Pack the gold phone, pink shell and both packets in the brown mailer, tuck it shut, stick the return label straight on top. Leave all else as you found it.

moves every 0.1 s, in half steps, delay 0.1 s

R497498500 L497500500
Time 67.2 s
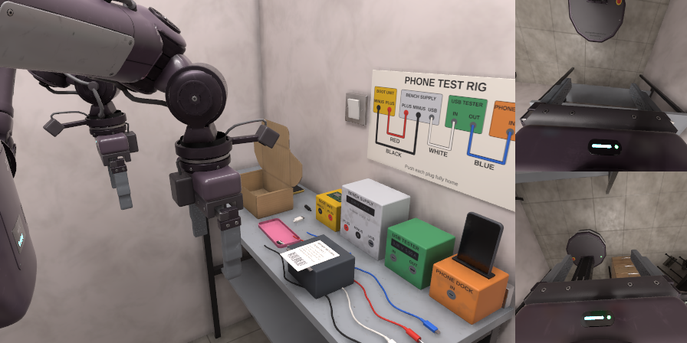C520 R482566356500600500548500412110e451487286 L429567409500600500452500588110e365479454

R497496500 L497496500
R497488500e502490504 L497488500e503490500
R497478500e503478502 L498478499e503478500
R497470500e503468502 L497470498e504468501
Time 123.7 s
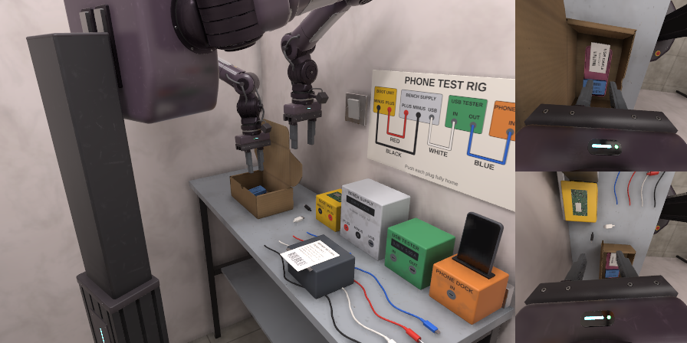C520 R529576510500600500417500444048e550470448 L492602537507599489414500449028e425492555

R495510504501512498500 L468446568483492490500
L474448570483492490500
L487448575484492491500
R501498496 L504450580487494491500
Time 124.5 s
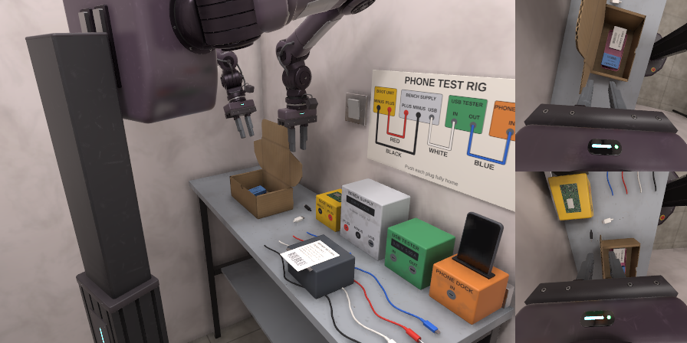C520 R527579512501600500412500453028e549473451 L486581571524592468420500440028e409485558

L518508530497498498500
L511510518498498496500
L504508505
L498502499500500500500
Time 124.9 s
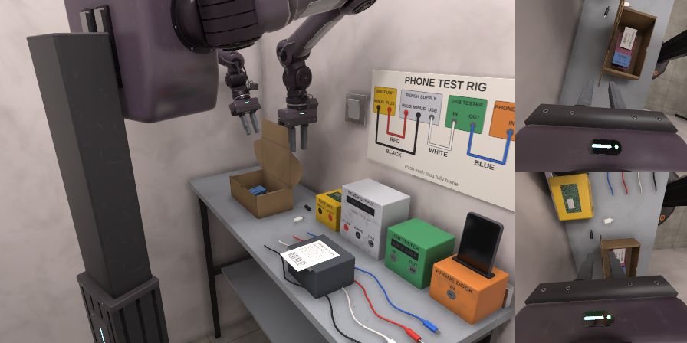C520 R527579512501600500412500453028e549473451 L491582580527590465421500439028e418487557

hold
hold
hold
hold
L500498493
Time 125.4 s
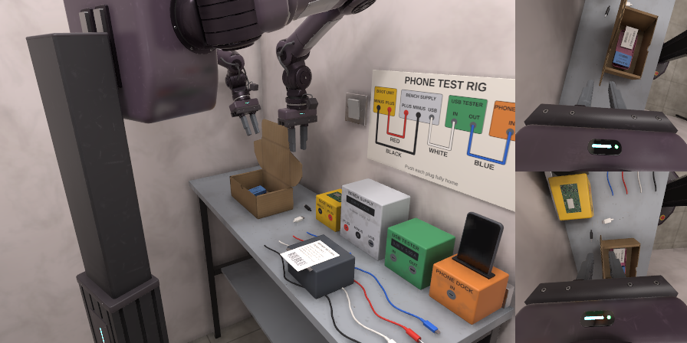C520 R527579512501600500412501453028e549473451 L491582580527590465421500439028e418487556

hold
L499498494
hold
hold
R502514497 L499514494
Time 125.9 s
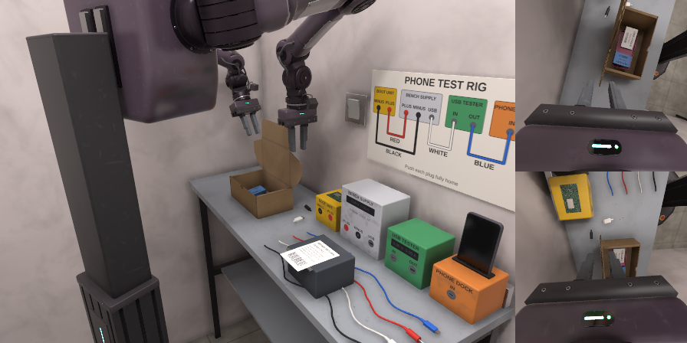C520 R527579512501600500412500453028e549473451 L491582580527590465421500439028e418487556

R502530497500500503500 L502528494
R502538497 L501536496
R501538498500500500472 L500538497502500501472
R500534497 L499534494
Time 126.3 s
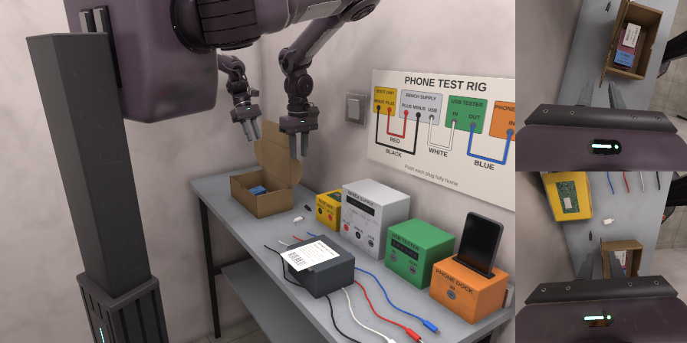C520 R527586512499600500412499453028e549477452 L491589580527590465421500439028e420490556

R498526496 L499524494
R496512495502506501500 L495512494
R493502492502514501500 L492500491
R490498493500524500500 L488496489500498500500
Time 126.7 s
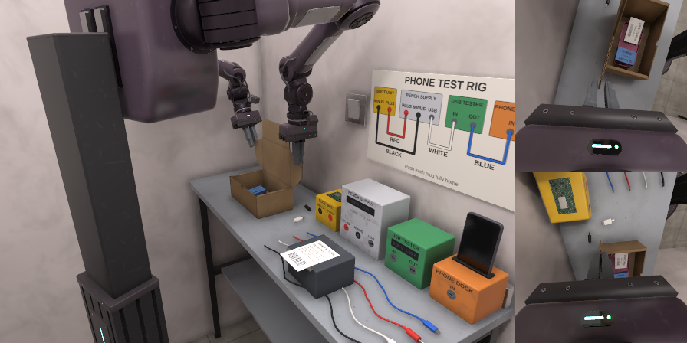C520 R527591512499600500410499456002e549481453 L491594579527590465421500439006e422494555

R486498492500532500500 L484496488500492500500
R483500490501538498500 L481498481501478498500
R480500490502544497500 L479500477501462496500
R476500492502546497500 L479500475501454496500
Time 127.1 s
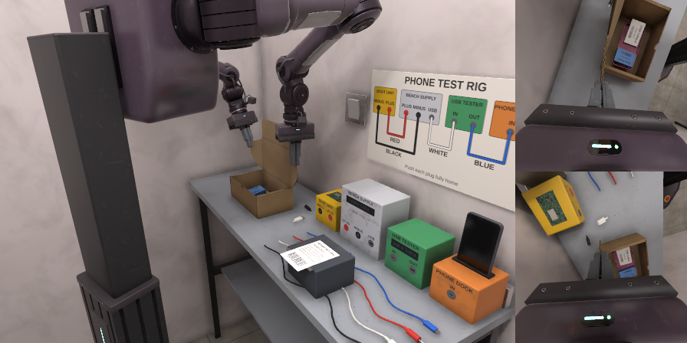C520 R524591511500600501402501481002e549483452 L488594577531590470429501430002e413494557

R475500494502548497500e493510510 L480500473501454496500
R475500497504548498500 L485500474501454496500
R476502499504546498500 L487500473499452494500
R477502501504548498500 L490500473499452494500
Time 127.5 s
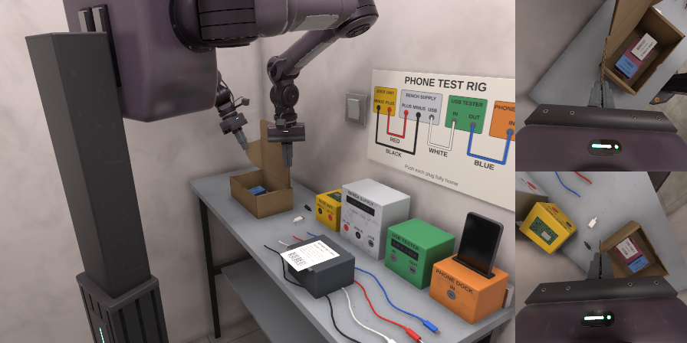C520 R518591511504600502402503517002e549485453 L484594572543589484459503409002e394496556

R476502502504548498518 L491500471499454494500
R478502503507546498500 L492500470500454493500
R476502505507546498500 L495500469499454492500
R478502506507546498500 L498502469499454492500
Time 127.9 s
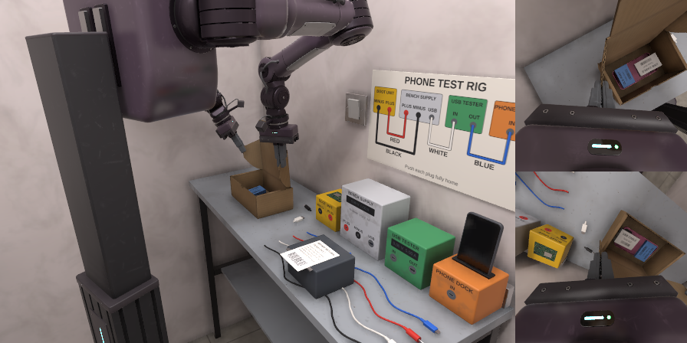C520 R513591512507600504414504552009e547489455 L482595566550587502495505400002e382499553

R478504509508546496500 L500502470499456492500
R480504510509546494500 L500504470498458489500
R477506511512542494500 L500506470499460487500
R476508512514538491500 L500508470502462484500
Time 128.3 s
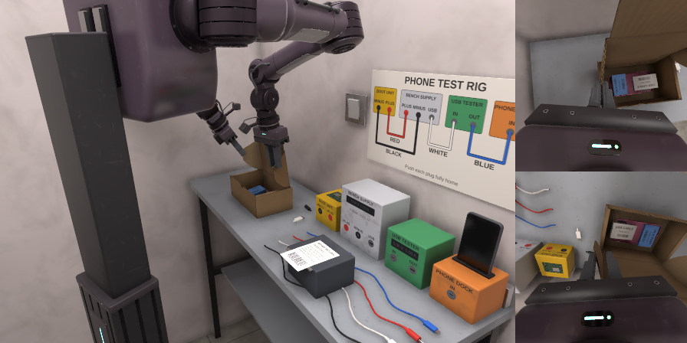C520 R508592514513599507438503578020e544493458 L481596561553583519530503405002e377502551

R475510511517536487500e468506531 L498512472503466480500e501520496
R475514507527526490500e481502519 L495520474505474474500e494526491
R476518502539512491500 L492524477509482467500e497536488
R478524493543498492500 L488530479515490466500e501544486
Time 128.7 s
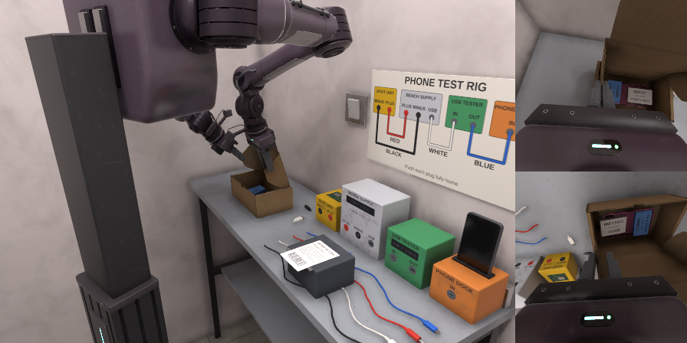C520 R503596517523595520457492590020e539495463 L481599556561571535553497415002e375506549

R479526487543488489500 L487532483518498466500e513554485
R481528486539482487500 L489532487520500465500
R481526489537480487500 L492530491521502468500
R487522491528480488500 L492526494519504474500
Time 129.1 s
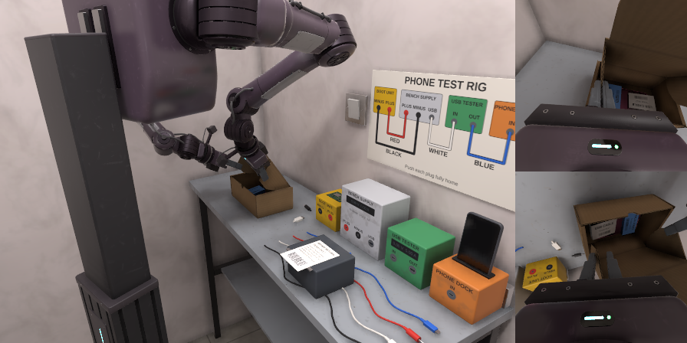C520 R498602515528582550447469579020e540500461 L478606553575548546555493417002e377518545

R491514488518482489500 L495522496517506480500
R491490478510488493500 L498512496513506489500
R489468465502498501500 L498506496510506497500
R497454446492518514500 L498502499509508502500
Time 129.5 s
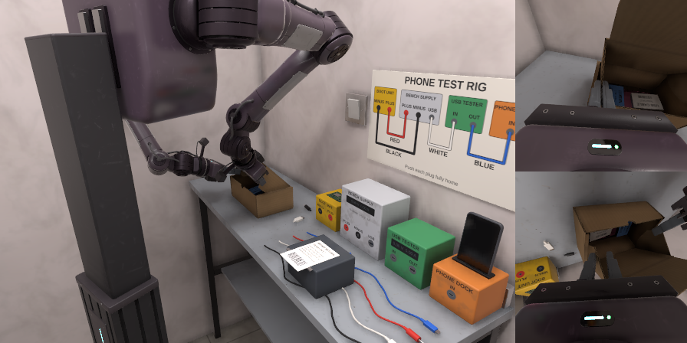C520 R496602512527573562437464569020e538498463 L476610554582533547551494414002e381527541

R512450437484536525500e558556414 L500500500508508503500
R533450452482548534500e542532429
R542450476483554537500e533500452 L500498497
R536450504486556539500e525470473
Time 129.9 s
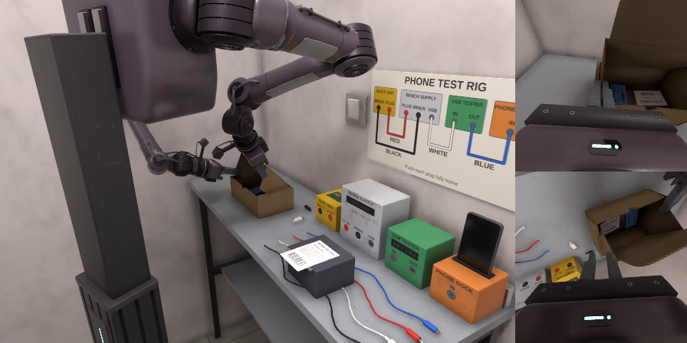C520 R500591501525585546467462587020e549505448 L476610554583533545548499412002e381527542

R524452528489556542534e517458487
R512454544495556544500e514468488
R503456554500556544500
R492460561504554545500
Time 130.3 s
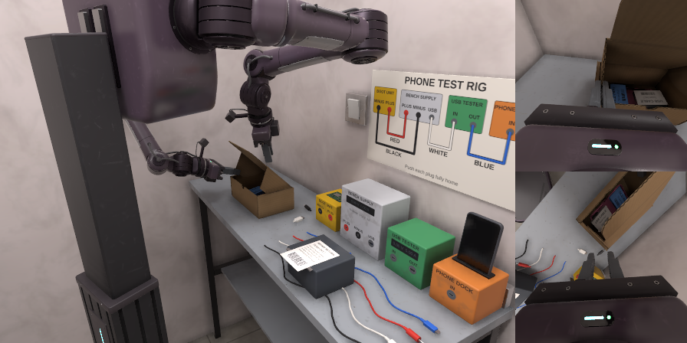C520 R504581509512594533518465592031e554499444 L476610554583533545548499412002e381527542

R483468564508554543500
R475476564513554539500
R468480564519554539500
R468482561523552537500
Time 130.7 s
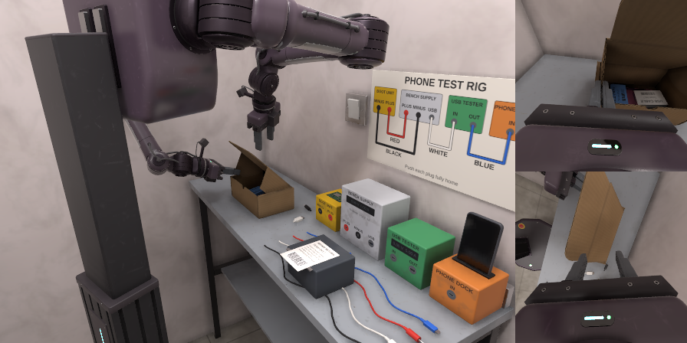C520 R500575523496592538564473572054e553502443 L476610554583533545548499412002e381527542

R470488555523546529500
R470506528516530519500
R466522500508514509500
R468528486506504499500
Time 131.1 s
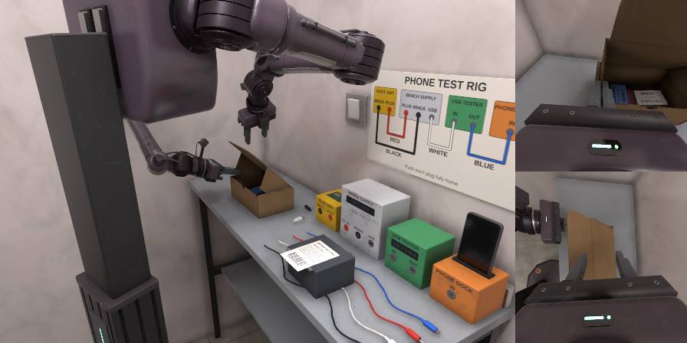C520 R493575533492585552586480547054e551509443 L476610554583533545548499412002e381527542

R472528484505500494500e490514507
R476528485505500489500e490510510
R481532486508500486500e488512509
R485536487508500486500 L502498497500500500500
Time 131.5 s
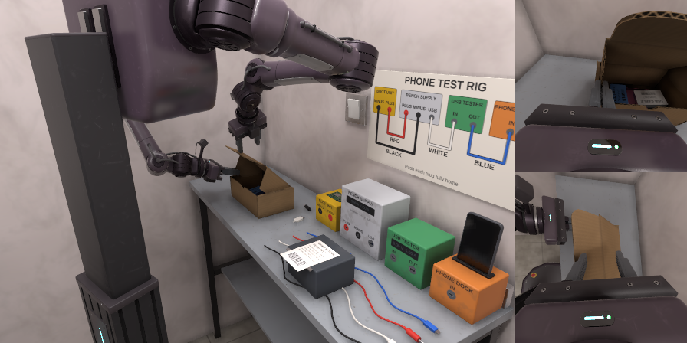C520 R487581531497583555585473544053e549513444 L476611554583532545548499412002e381527541

R490538490506498485500
R498538493507498483500
R502538497509500482500
R507534500510500480500
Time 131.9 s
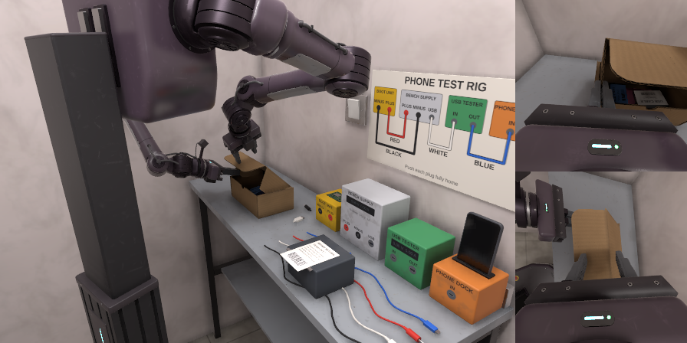C520 R486589530507579561581460542053e546516446 L476611554583531545548499412002e381527541

R509526502510498480500
R507516498
R504506495501500496500
hold
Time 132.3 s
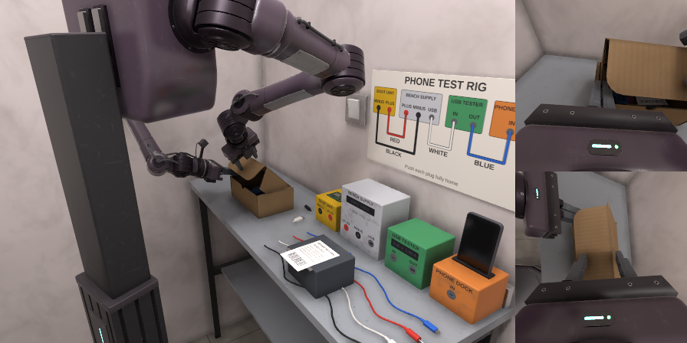C520 R486593530515575565577450540053e545515449 L476611554583532545548499412002e381527541

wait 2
R504502498
L501496498
hold
R502502497
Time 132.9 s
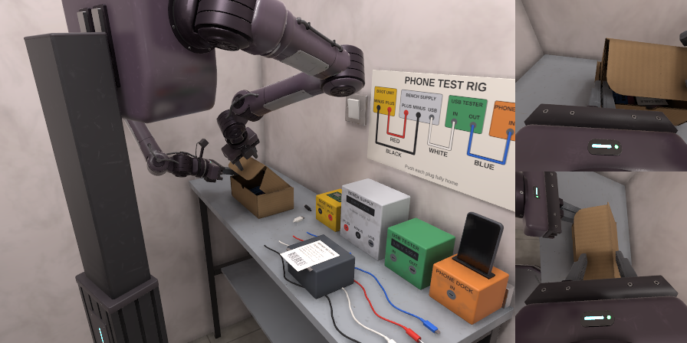C520 R487593530515575565577450540053e544516449 L476611554583532545548499412002e381527541

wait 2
R504502495 L501496498501500498513
R504502495499498502500 L500496500
R502500494496498505500
R499496494496500505500 L497494498
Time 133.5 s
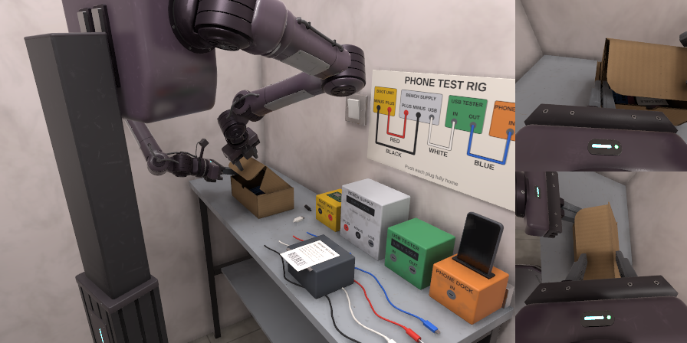C520 R487593530514575564577451541054e545516448 L476610554584532545547499412006e381527541

R501494496498500503500 L481492486
L461488479499500502500
R500498497 L443492483495500506500
R500500497500500500500 L437498498492500514500
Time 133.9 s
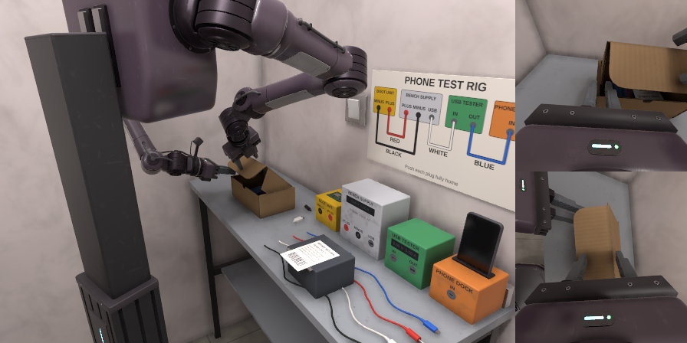C520 R487593530512577563578454541054e545516447 L471608552583533545548499412015e378525541

L452496529488500523500
R501500498 L477492552484500528500
L516482559484502533500
L549470558482502534500
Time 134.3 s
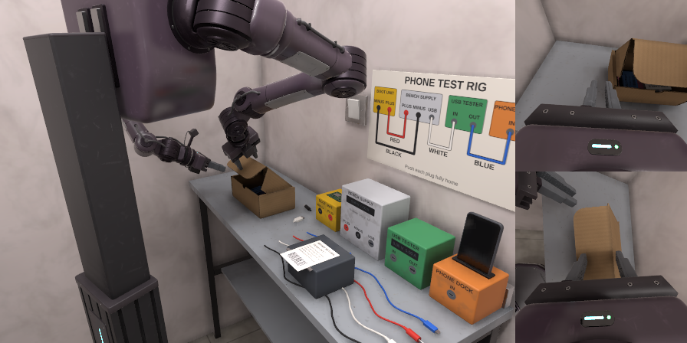C520 R486593529512577563578454542054e545516447 L462608560575552541548499412015e369512543

L569466551482500534500
R501500498500500500500 L575470543482500534540e552476533
L580474529482502534540e578484540
L584478517482502534540e600492539
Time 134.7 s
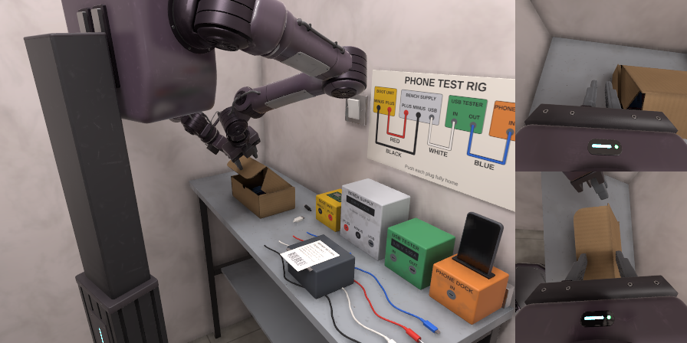C520 R486593529512577563578454542054e545516447 L478601571560573532548499412015e373503549

L583490492481502536540
L582504466482500539540
L576516447482500539540
L572524436482502539535
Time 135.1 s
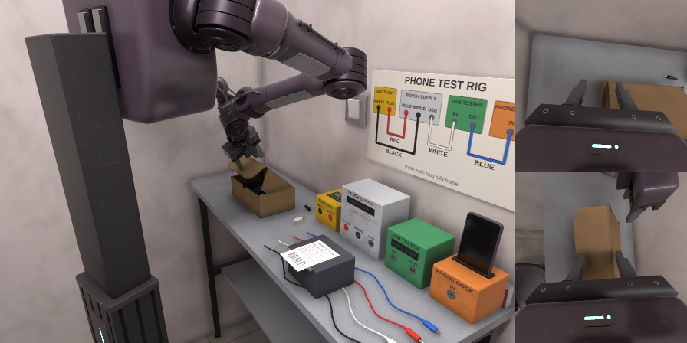C520 R486593530512577563578454542054e545517447 L497600568538590520547499412062e398503556

L567530432482502539500
L562532432483500537500
L549544444486500529500
L532556459490500520500
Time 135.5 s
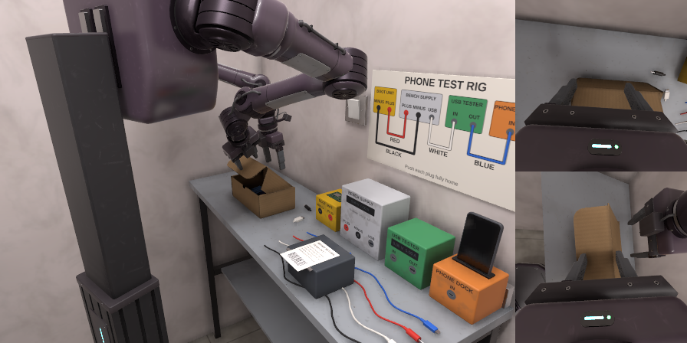C520 R486593530512577563578454542054e545517447 L512607555512599506547500412090e432507549

L508552479496500509500
L491540488
L482522494
R498500499 L479508492
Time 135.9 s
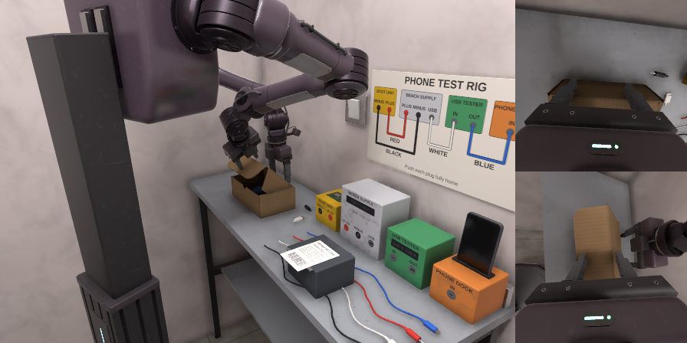C520 R487593529512577563578454542054e545517447 L513618550506600503547500412090e444513540

R502504501504500495500 L488500493
R506510502504500491500
R510514503508500486500e489486522 L495500496
R514516505509500482500e489480529
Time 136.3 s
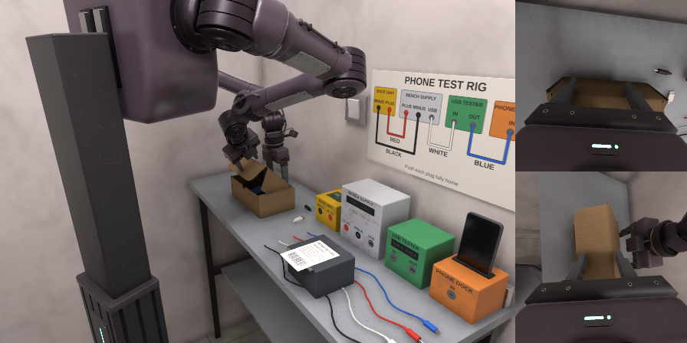C520 R487594530515575565576450541054e545516448 L512618550506600503547500412090e442514542

R515516506510500480500
R514516505509500482500
R508516503509500484500
R504518501507500488500
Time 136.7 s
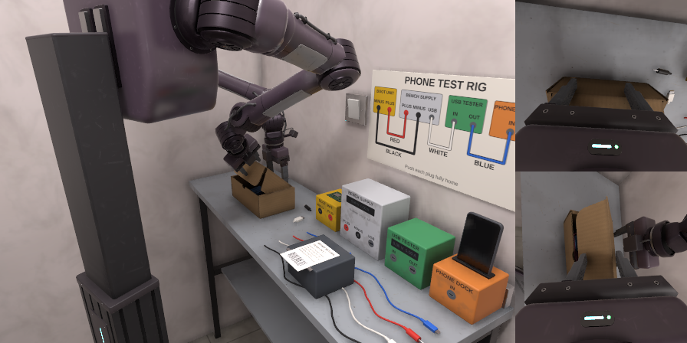C520 R490598531524568570569437537054e542513454 L512618550506600503547500412090e442514542

R500522497505500489500
R496528495504502491500
R494530495503502492500
R492530494
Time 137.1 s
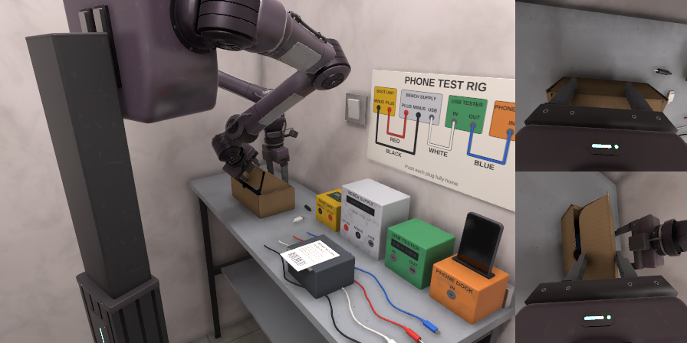C520 R489603531529563572564431534054e537512459 L512618550506600503547500412090e442514542

R487520491491500516500
R483510490481500533500
R485506489480500537500e535514456
R485508489481498536500e528508466
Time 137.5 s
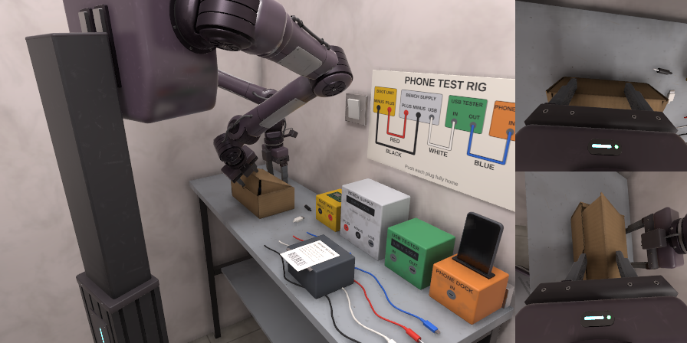C520 R486607530520572567573444539054e538516456 L511619550506600503547500412090e442514542

R487512491482498534500e521510468
R488512493484500533500e516510472
R492514494483500530500e510508480
R494516495485500527500
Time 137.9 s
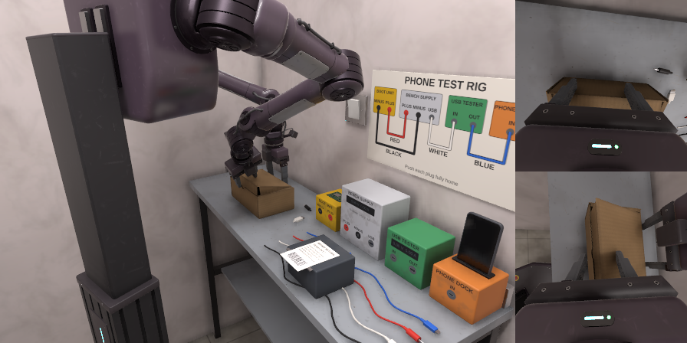C520 R484609528500582557584469545054e543518449 L511619550506600503547500412090e442514542

R495516496490500520500
R498516496492500514500
R500516497494500508500
R500516497496502505500
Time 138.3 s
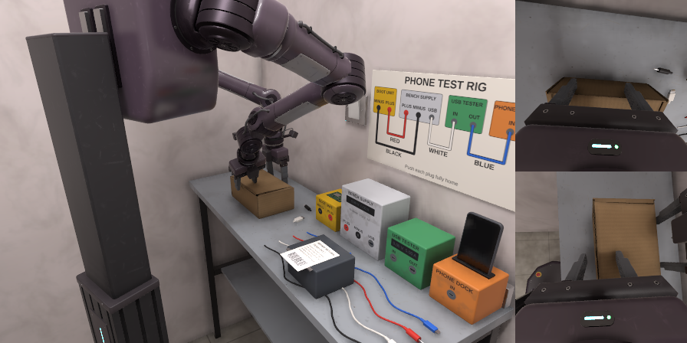C520 R484613528488586550587484547054e544520447 L511619550506600503547500412090e442514542

R498512499
R498510499
hold
R500510497
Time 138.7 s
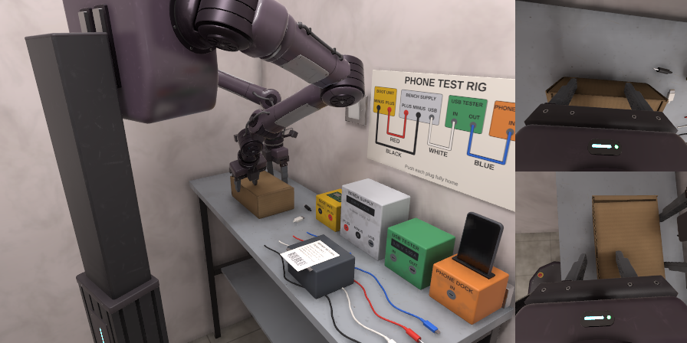C520 R484614528488585550588485546054e543521446 L511618549506600503547500412090e442514542

hold
hold
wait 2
L497498500
L496500502
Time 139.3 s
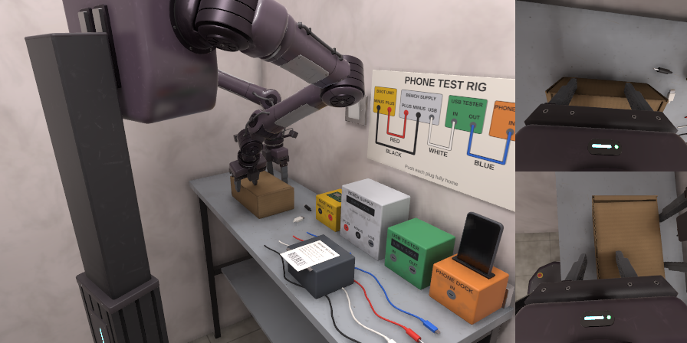C520 R484614528488585551588485546054e543521446 L511619549506600503547500412090e442514541

hold
hold
hold
R500486497499498502482 L500480500
R500464490501498506500 L503460500500500500460
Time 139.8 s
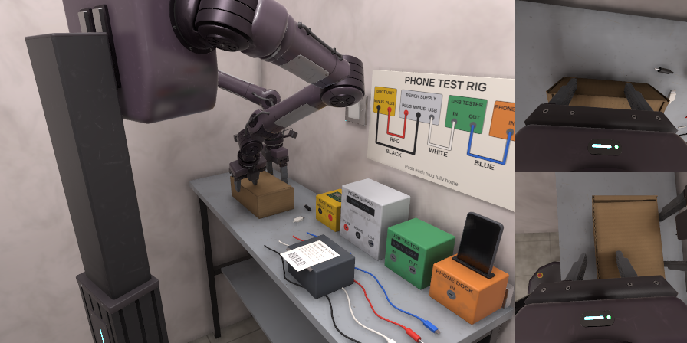C520 R484614528488585551587485546054e543521446 L511619550506600503547500412090e442514542

R497460463511500518500e541482448 L503450500500500500460
R499474427520500530500 L496452499499500502460
R503482405526502529500 L475462504500500503460
R507488396526506522500 L452472507499500504460
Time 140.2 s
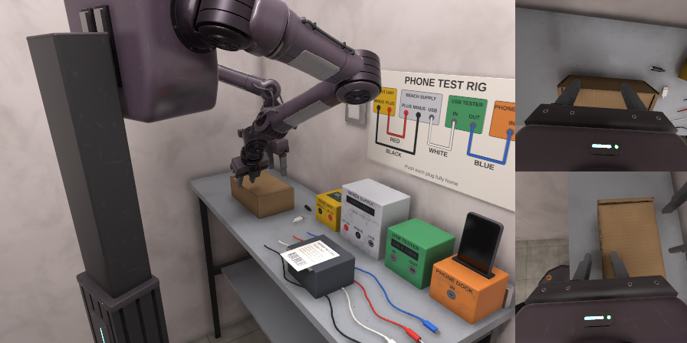C520 R484608520477580556589493546036e551518435 L511610551506600503547500412070e440509545

R508492394527512515500 L429476515498500503460
R510494398524518508500 L416476520496500505460
R512496399520522500500e489520393 L415476522496500505460
R515498399516524492500e476524393 L424478519498500503460
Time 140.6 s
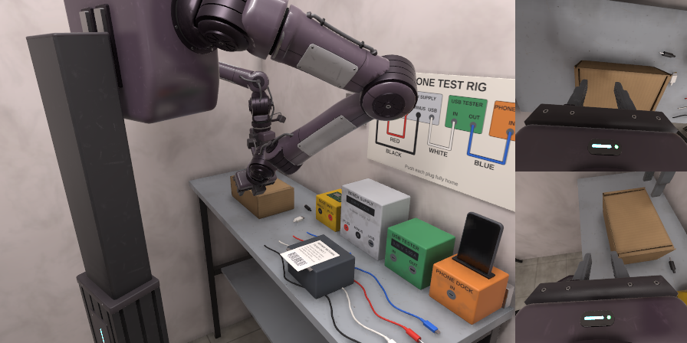C520 R486606497474565572593496537036e556520408 L498604554502600502547500412050e428505551

R517500396512524484500e468524402 L443482513498500503500
R519502393508524479500e462522413 L464488508498500503460
R522502389503524472500e461520424 L480494503499500502470
R522502389496522465500e458524442
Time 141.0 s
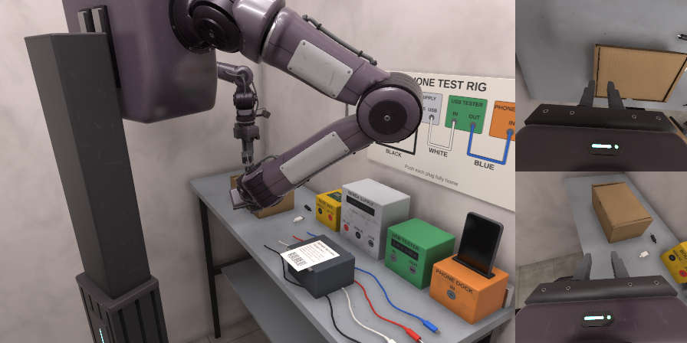C520 R490606475494560580597484520036e549525386 L485600557500600500547500412016e417503555

R520502391490520460500e451526445
R518502394485520459500e441526439
R515502412484516464500e443524449
R511502431485512469500e454520464 Le507494500
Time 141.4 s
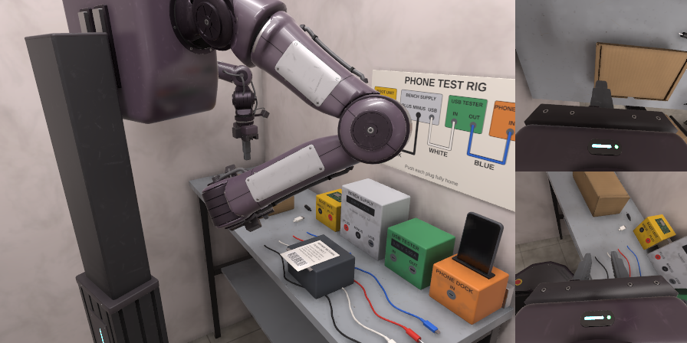C520 R495606451522563575591459507036e538530372 L484600557500600500547500412000e416502555

R511502441486510472500e456514468
R509500444485508474500e447504454
R506500448483508475500e437496441
R506500448483508475500e431490439
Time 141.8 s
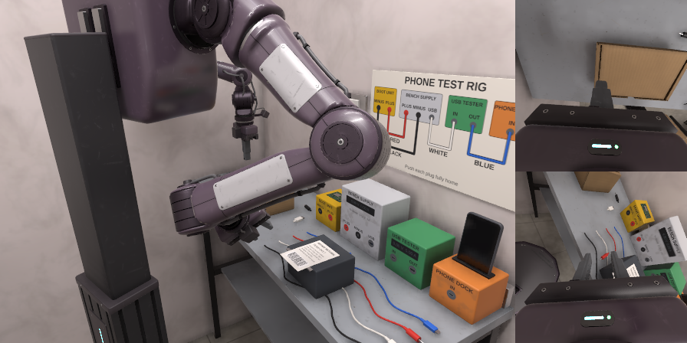C520 R498606437541564565580441507036e528532363 L484600557500600500547500412000e416501555

R506500448483506475500e427484444
R507498446482506474500e422482448
R511498438474508468500e403478449
R512498429467508464500e387474454
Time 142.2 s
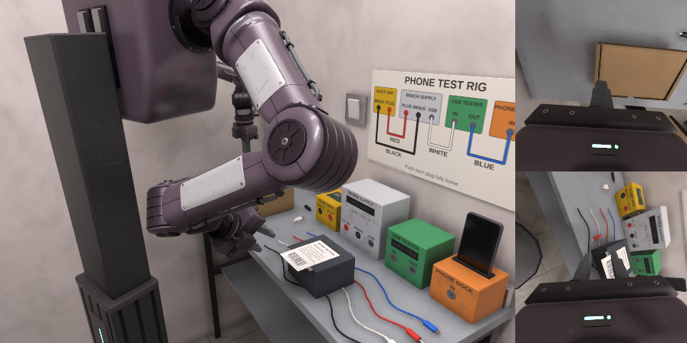C520 R500606426556562554568428512036e512529350 L484600557500600500547500412000e416502555

R511498438472506470500e406476469
R506498458481504479500e437486484
R503498480488502489500e468494494
hold
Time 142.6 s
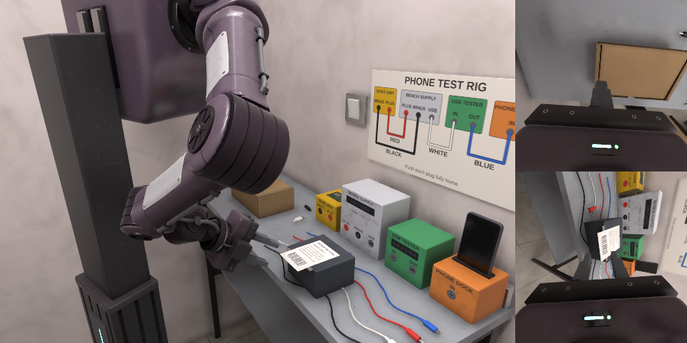C520 R502606413572557540551418526036e492524343 L484600557500600500547500412000e417502555

hold
hold
hold
hold
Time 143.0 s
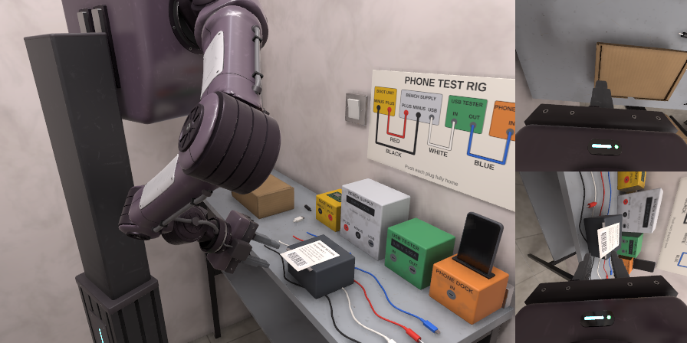C520 R502606413572557538551418527036e491524343 L484600557500600500547500412000e417502555

R496500499
hold
R497500500
hold
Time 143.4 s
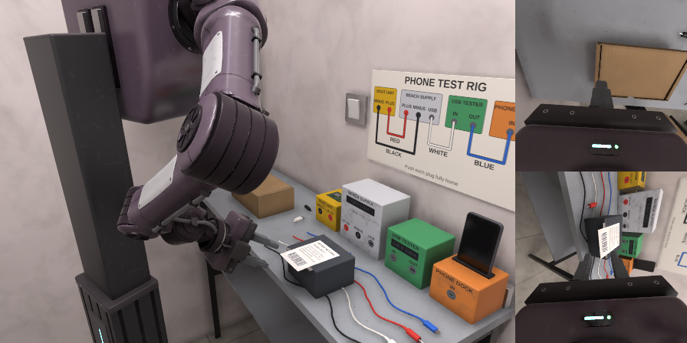C520 R502606413572557538551418527036e491524343 L484600557500600500547500412000e417502555

hold
L497498498
R505508504
R518526513e488508506
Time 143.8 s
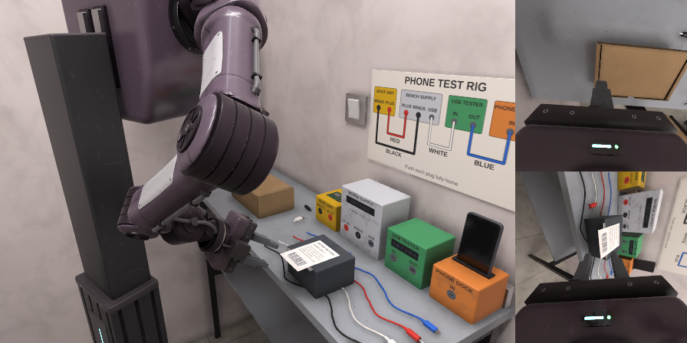C520 R502606413572558538551418527036e490524343 L484600557500600500547500412000e416502555

R530532520e488510506
R539524521502502501500
R542514524
R542506521
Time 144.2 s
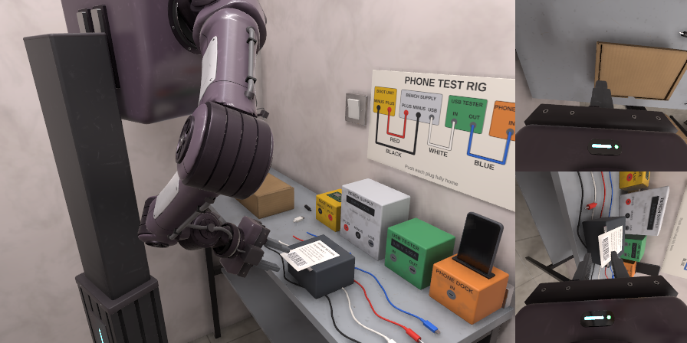C520 R509612418573557538551418526036e489526344 L484600557500600500547500412000e416502555

R533498516
R520488510
R509486504
hold
